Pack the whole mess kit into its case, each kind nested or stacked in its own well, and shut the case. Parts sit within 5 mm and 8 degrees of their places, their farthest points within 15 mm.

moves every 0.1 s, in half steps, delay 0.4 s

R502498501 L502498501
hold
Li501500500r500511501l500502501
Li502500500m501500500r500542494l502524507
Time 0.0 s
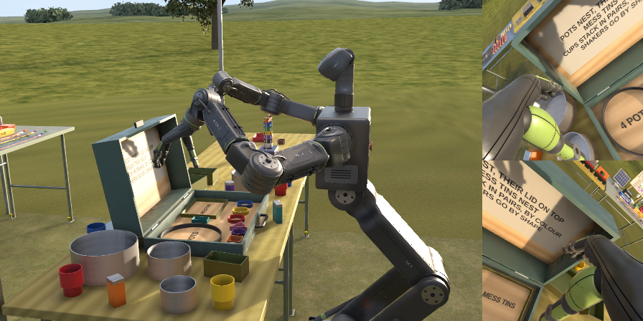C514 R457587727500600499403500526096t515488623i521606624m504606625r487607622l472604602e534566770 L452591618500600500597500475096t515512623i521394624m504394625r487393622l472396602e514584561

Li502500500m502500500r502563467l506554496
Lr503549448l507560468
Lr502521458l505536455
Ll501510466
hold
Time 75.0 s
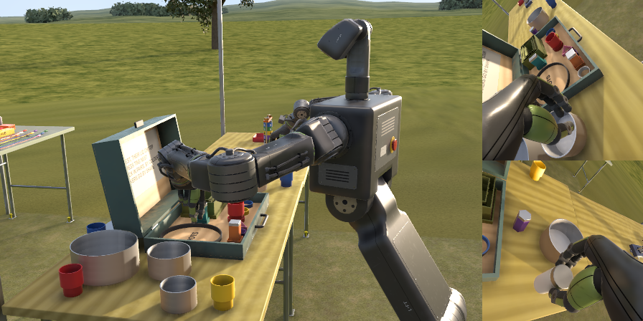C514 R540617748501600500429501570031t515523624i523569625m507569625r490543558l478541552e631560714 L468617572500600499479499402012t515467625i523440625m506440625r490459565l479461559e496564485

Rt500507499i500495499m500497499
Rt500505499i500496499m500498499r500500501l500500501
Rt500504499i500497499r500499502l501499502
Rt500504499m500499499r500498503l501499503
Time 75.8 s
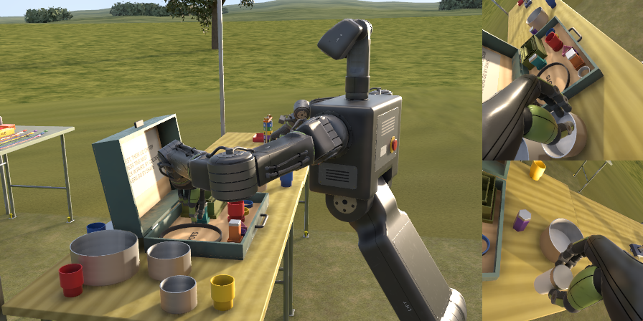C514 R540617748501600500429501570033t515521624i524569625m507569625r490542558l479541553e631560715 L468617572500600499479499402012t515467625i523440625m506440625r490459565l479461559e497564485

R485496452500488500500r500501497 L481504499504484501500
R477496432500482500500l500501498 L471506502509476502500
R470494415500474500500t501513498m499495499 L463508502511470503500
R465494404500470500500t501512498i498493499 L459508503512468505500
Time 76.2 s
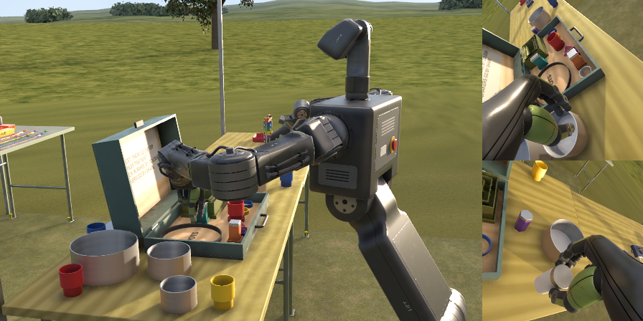C514 R539617746501600500427501568031t515523624i524569625m507569625r490542559l478541553e631560715 L467617572500600500482500402020t515471625i523436626m506435625r490459565l479461559e497563485

R463494398500470500500t501511498i498494499m500496499 L457508504512466505500
R463494396500470500500t501509498i499495499m500497499 L457508504512464505500
R465496396500470500500t501506499i500496499m500498499e461496511 L458508506514464504500
R465496396498470501500t500505499r500500501l501499501e456494512 L458508506514464506500
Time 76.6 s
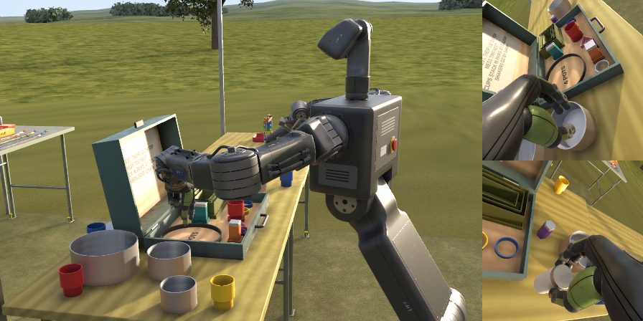C514 R532617729501600500416501554031t515523624i524569625m506569625r490543556l478542551e629560715 L459619574497600507502507400022t515472625i523434625m506434625r490459565l479461559e498563484

R463494398498470501500t500505499r500499502l501499502e449494510 L458508506512464505500
R463494398500468500500r500499503l501499502e443496510 L458508506512464505500
R465494398501468502500t501508498i499495499e433498506 L458508506512464505500
R465496396498470501500t501510498m500496499r500500499e426500504 L460508505512464505500
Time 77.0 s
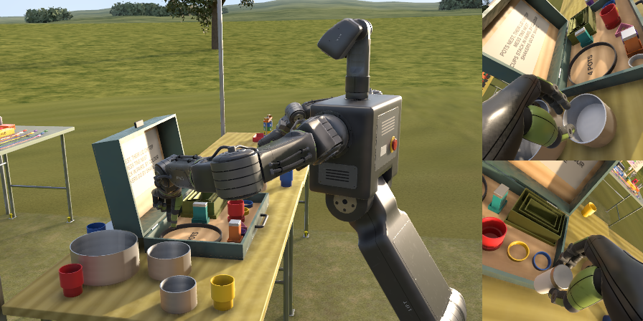C514 R524616707501600500406501534032t515522624i524570625m506569625r490543557l478541551e620560717 L449621575491598515528517406022t515472625i523434625m506434625r490459565l479461559e499562484

R465494398498470501500t501512498i499494499r500501498l500501499e423496501 L458508506514464504500
R465494398500470500500t501514497i499492498m500494498l500501498 L458510506514464504500
R463494398500470500500r499501498 L458508506512464505500
R463496398498470501500t501512498m500495499 L458506506510464507500
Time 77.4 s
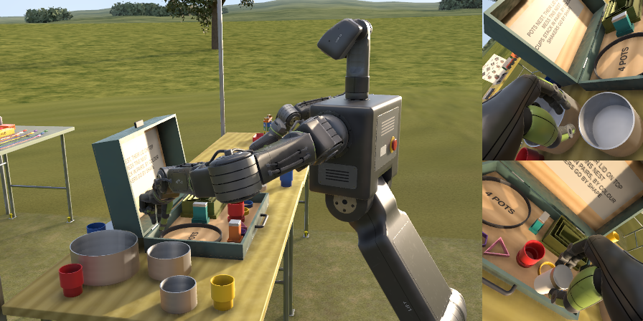C514 R515615685501600500401501512032t515522624i524570625m506569625r490542559l479540553e606559719 L439624577483597519551526418022t515472625i523434625m506434625r490459565l479461559e497565485

R466496400499470502500t501511498i499493499 L457506504511462509500
R466494400499470502500e408496469 L457506502509462510500
R465494398500470500500t501509498i499494499m500497499e404492462 L463516502507466510500
R463496398500468500500t501507499i499495499e410498459 L471530502505474509500
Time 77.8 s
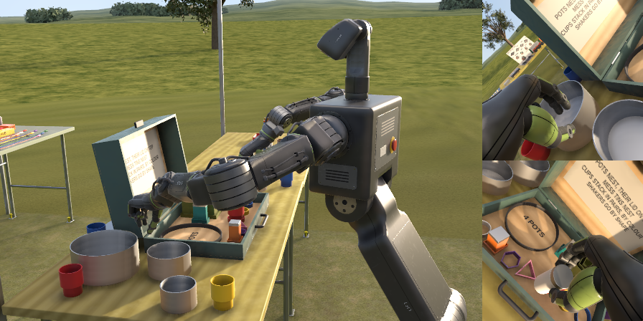C514 R507615663501600501401501489031t515523624i524569625m506569625r490543557l478541551e587559717 L430626578474594522569534437022t515472625i523434625m506434625r490459565l479461559e495570487

R464510402498470501500t500505499i499496499m500498499e417508455 L484540500504484505500
R467524403499472502500t500504499i499497499m500499499r500499502l500499501e420514450 L494538502501492504500
R472544414499474502500r500499503l501499502e432532448 L501522502
R478566429499478502500t501507499i500496499m500498499l501499503e445546453 L504506501
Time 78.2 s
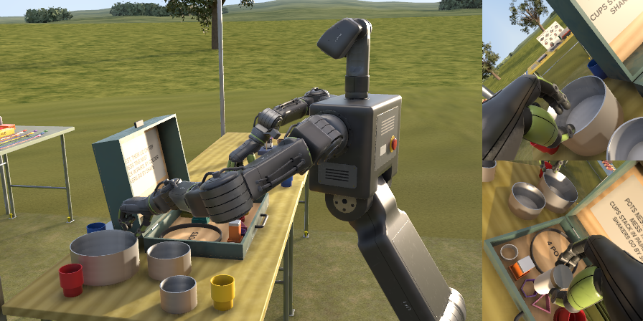C514 R498614641501600501406501467032t515522624i524569626m506569625r489543556l478541551e567558709 L421630578462591520580542457022t515472625i523434625m506434625r490459565l479461559e493579492

R487580454500486500500t501512498i500494499m500496499r500500501l501500501
R494584477500492500500t501517496i499492498m500493498r500500499l500501499
R497566490i499491498r500501498
R501546498t501514497r500501497l500501498
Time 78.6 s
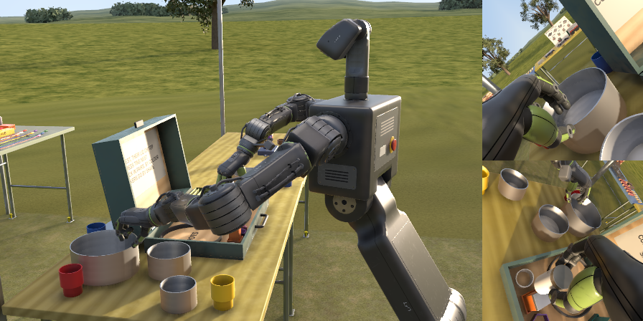C514 R491626621501600501414501448032t515522624i524569625m506569625r490542559l479540554e553564699 L419636578460590519580544460022t515472625i523434625m506434625r490459565l479461559e493583494

R502526501t502513497i499492498m500494498
Rt502512498m500495499
Rt501511498i498493499
Rt501510498m500496499
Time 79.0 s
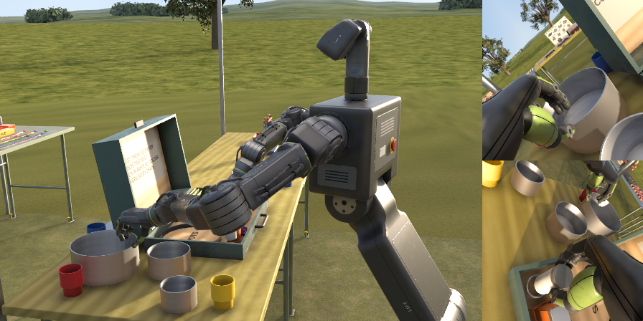C514 R490639619501600501416501446031t514523624i524569625m506569625r490543557l478541552e550574695 L420636578460590519580544460022t515472625i523434625m506434625r490459565l479461559e493583493

Rt501509498i499494499
Rt501507499i499495499m500497499
Rt501506499i499496499m500498499
R505498503t501505499r500500501l501499501 L504498505
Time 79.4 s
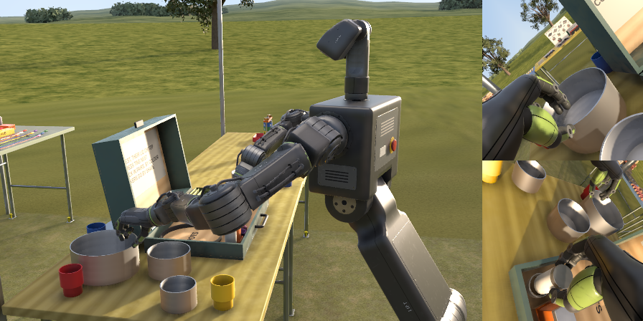C514 R490640619501600501416501446031t515523624i523569626m506569625r490543556l478542551e550575695 L420636578460590519580544460022t515472625i523434625m506434625r490459565l479461559e493583493

R505498505r500499502l501499502
Rt500508499
R502498501t500512498i500494499m500496499
Rt501514497i500493498r500501499l500501499
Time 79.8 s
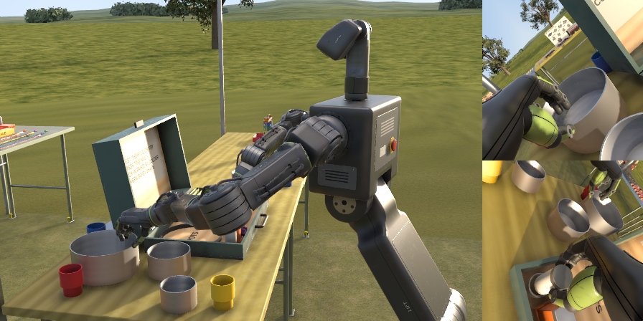C514 R490640619501600501416501446032t515522624i523569626m506569625r490543557l478541552e550575695 L420636578460590519580544460022t515472625i523434625m506434625r490459565l479461559e492583494

Rt501511498r500501498
R502502499498500501500t501509498i499494498m500496499l500501498 L502504499
R501508498496500499500t501508499i499495499 L502514499
R501518498496500499500 L502524499
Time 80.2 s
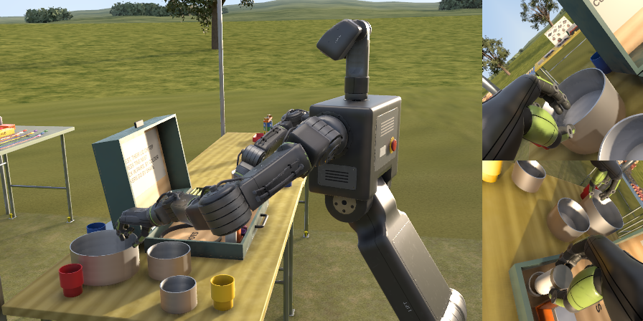C514 R490640619501600501416501446031t514523624i524569626m506569625r490542558l479541553e551575695 L420636579460590519580544460022t515472625i523434625m506434625r490459565l479461559e492584494

R502524499t501510498i499494499 L502532501t500494500i500503500m500504500e498512509
R502524501t501510498r500500499 L502532501t500493500i500504500m500505500
R502522501t501508498i499495499m500497499 L502524499t500493500i500504500m500505500
R502514499t500503500i500498500m500499500 L504512499t500494500i500504500m500505500
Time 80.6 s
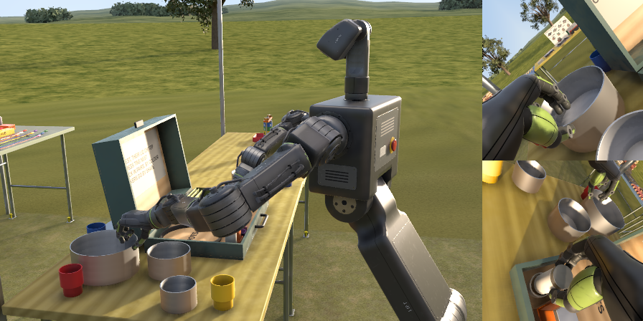C514 R490643619501600498416500446032t515522624i524569625m506569625r490543557l478542551e551577695 L419639578460590519580544460022t515472625i523434625m506434625r490459565l479461559e493585494

Rt500499500i500501500m500501500r500500501 Lt500494500i500504500m500505500
Rt500497500i500503500m500503500 Lt500494500i500505500m500505500
Rt500496500i500505500m500505500 L502498501t500494499i500505500m500505500
R502498501t500493500i500507500m500508500r500499502l500499503 Lt500498499i500505500m500501500
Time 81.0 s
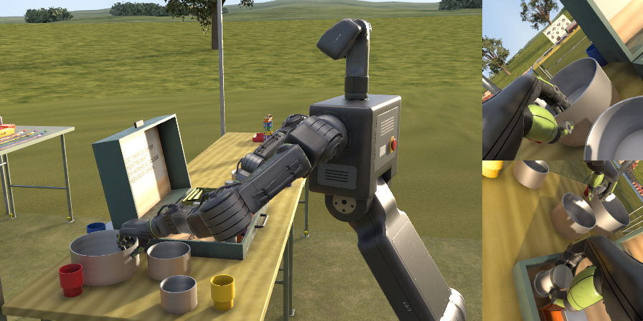C514 R490647619501600498416500446032t515522624i524569626m506569625r490543556l478542551e551580694 L419645578460590519580544460009t515464625i523439625m506440625r490459565l479461559e493587496

Rt500496500r500500504 Lt501496499i500501500m500502499
Rr500499504l501498506 Lt501488496i499504498m500506497r500500499l500499499
Rt501500500 Lt502481492i498507496m499509495r500500497l501500497
Rr500498504l500500503 Lt502479491i498509496m499510495l501500497
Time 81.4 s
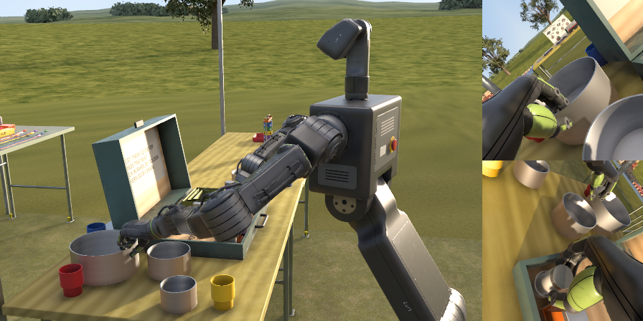C514 R490647619501600498416500446043t514517624i524575626m506574625r490542557l478541552e551580694 L419645578460590519580544460001t515460625i524444626m506444626r490459565l479461559e493588496

Rl500500502 Lm499511495r500500497l501500497
Rr500499503 Li498510496r500500497
Rr500500502 Lt503481492l500500498
R504486499l500500501 Lr500500497l500500498
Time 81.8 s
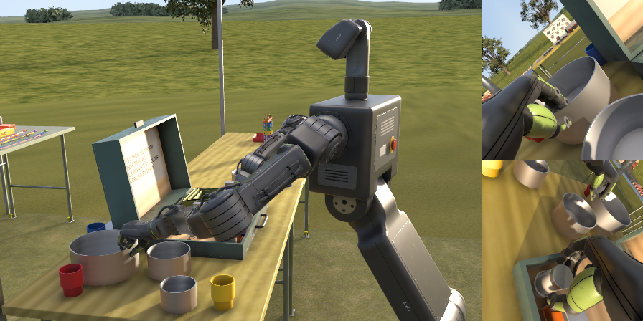C514 R490647619501600498416500446048t515515624i524578626m506578625r490541562l479540557e551580694 L420645578460590519580544460000t515457624i523444625m506444626r490459563l479461557e493588496

R504470501t500504500i500496500m500497500 L502494499500500500500
R506450515498504501500t500512500i500488500m500488500 Lr500499497l500499498
R509436533499508502500t500506500i500494500m500494500e518460528
R514450565499518504500t500507499i499497499m500497499e538466541 L504484501
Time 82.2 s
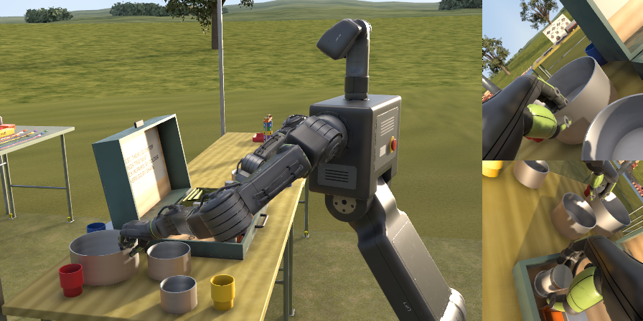C514 R490646619501600498416500446048t515515624i524578626m506578625r490540565l478539559e551579694 L420645578460590519580544460000t515458624i523444625m506445626r490460560l479461554e493588496

R520476594500526506500t500504500i500496500m500496500 L502468501501500502500r500499499l500499499
R524492609498532509500i500496500 L502444501501500504500
R527496613498532509500t500499500i500500501m500500501 L504420501504500505500
R525496611500532508500t500509498i499496499m500496499r500500499l501500499 L512400499504502507500t502482493m499511494r499499499l500499499
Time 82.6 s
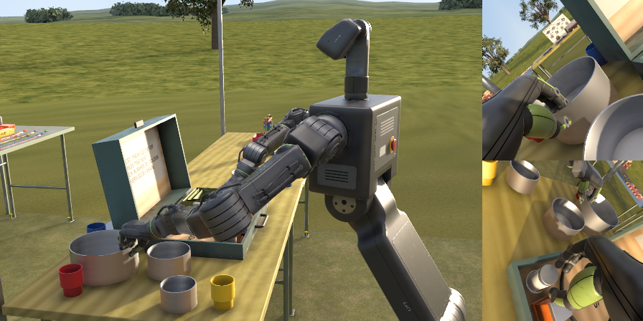C514 R491636626499600498412498452031t515524624i524570625m506570625r490540566l478540559e556573700 L419644578461590519580544460000t515458624i523444625m506445626r490459557l479460552e493587495

R524496609500532508500t500503499i500498499m500498499r500500501l501500500e582496535 L523394494504504507500
R524494609500532508500t500508498i500495498m500495498r500500499l500500499 L546404487504508507500
R524496609498532509500t500497501i500501500m500501500r500500501l500499501 L574426483504512505500i499509497m500513493
R524496609498532509500i500502501m500502501 L597456483501516504500
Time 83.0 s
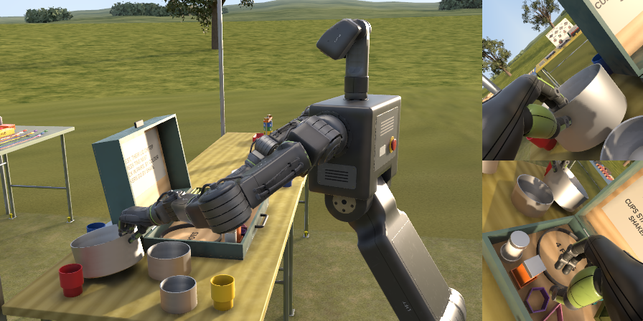C514 R496635650492600498404492474024t515528624i524567626m506567625r490540566l478540559e575574712 L420629579458589520579546460000t514458624i523443625m506443627r490458556l478459551e493580492

R525496611500532508500l500500501 L607480483501518502500
R523496612500532506500e567492508 L609494497500520500500
R523496612500534506500e559490504 L608498514502524499500
R522496610500534508500e554492501 L591500545502524499500
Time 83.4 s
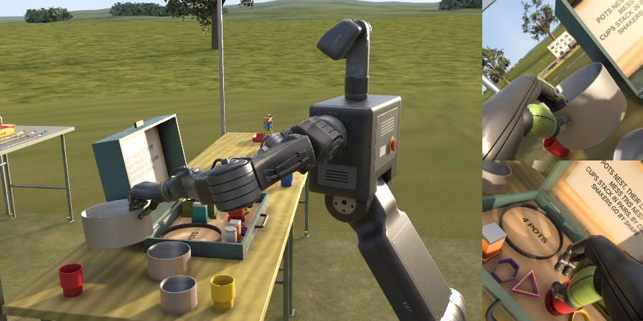C514 R501634673486599500401486498020t515530624i523565625m506565625r490540566l479539560e594574717 L434614575457587525574550455000t514458624i524443625m506443626r490457556l478458551e500564483

R522498610504532507500e548498499 L574500573500524500500
R522498610506532507500e541498499 L551498594501522502500
R522496608506532507500e535496499 L533496603502520501500t504482493i498510496m499514492
R522494608506532507500e529496498 L526496609502520501500e446610567
